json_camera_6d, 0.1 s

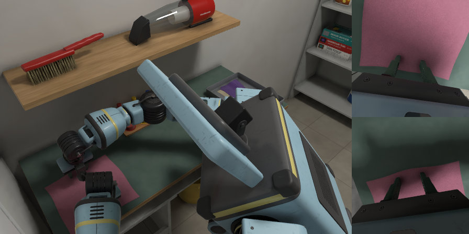R -370 204 1071, -19 55 81, 78 -42 46, 51. L -245 308 954, -16 58 80, 79 -42 46, 51. Base. Camera 881, -1 -74 -67
{"right": {"position": [-0.370, 0.204, 1.071], "rotation": [-0.599, -0.720, 0.351, 0.779, -0.422, 0.463], "gripper": 0.051}, "left": {"position": [-0.245, 0.308, 0.954], "rotation": [-0.598, -0.702, 0.386, 0.785, -0.418, 0.457], "gripper": 0.051}, "base": [0.000, 0.000, 0.000]}

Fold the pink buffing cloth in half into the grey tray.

{"right": {"position": [-0.370, 0.206, 1.072], "rotation": [-0.599, -0.719, 0.353, 0.779, -0.423, 0.463], "gripper": 0.051}, "left": {"position": [-0.245, 0.309, 0.956], "rotation": [-0.599, -0.699, 0.389, 0.785, -0.420, 0.455], "gripper": 0.052}, "base": [0.000, 0.000, 0.000]}
